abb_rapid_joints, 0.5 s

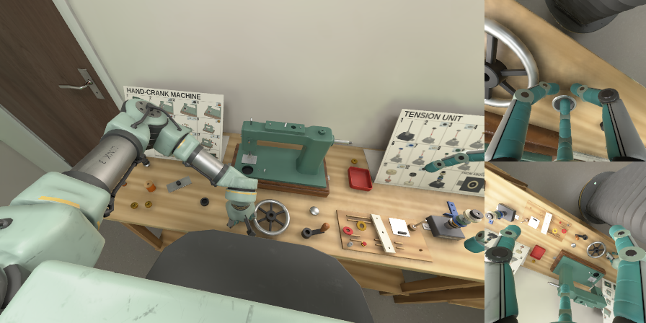R joints 103 75 -70 132 -122 144 95, 303 -351 398, 0 0 -100, 0 100 0, 142, tips 0 -82 147, 71 41 147, -71 41 147. L joints 79 16 -124 113 -143 78 -122, 364 66 22, 7 4 -100, -87 49 -4, 22, tips 0 19 146, 16 -10 147, -17 -10 146. Torso joints 463. Base. Head 10 52. Camera 100 10 692, 61 11 -79, 17 -99 0
T_ROB_R: MoveAbsJ [102.5,75.0,-69.8,132.0,-121.9,144.2,95.2], vmax, fine, tool0;
T_ROB_R: g_MoveTo 142.1;
T_ROB_R: Set_thumb [0.0,-81.8,146.7];
T_ROB_R: Set_index [70.7,40.8,146.7];
T_ROB_R: Set_middle [-70.7,40.8,146.7];
T_ROB_L: MoveAbsJ [78.5,16.1,-123.6,112.9,-143.1,77.7,-122.5], vmax, fine, tool0;
T_ROB_L: g_MoveTo 22.0;
T_ROB_L: Set_thumb [0.0,18.6,146.3];
T_ROB_L: Set_index [16.4,-9.8,146.7];
T_ROB_L: Set_middle [-16.6,-9.8,146.1];
Set_torso [462.8];
Set_base [0.0,0.0,0.0];
Set_head [9.7,51.8];

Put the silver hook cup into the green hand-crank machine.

T_ROB_R: Set_middle [-70.7,40.8,146.8];
T_ROB_L: MoveAbsJ [77.9,15.9,-123.9,112.1,-143.4,77.3,-122.4], vmax, fine, tool0;
T_ROB_L: g_MoveTo 22.5;
T_ROB_L: Set_thumb [0.0,18.8,146.4];
T_ROB_L: Set_index [16.2,-10.0,146.2];
T_ROB_L: Set_middle [-17.0,-9.9,146.2];
Set_base [0.1,0.1,0.0];
